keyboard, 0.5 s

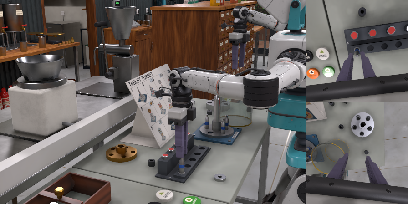R 420 365 1806, 0 100 0, 66 0 75, 54. L 89 522 1132, 1 100 0, 42 0 91, 23. Base. Camera 614, 0 29 96, 100 2 0

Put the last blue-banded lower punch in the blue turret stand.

L> f7 x23
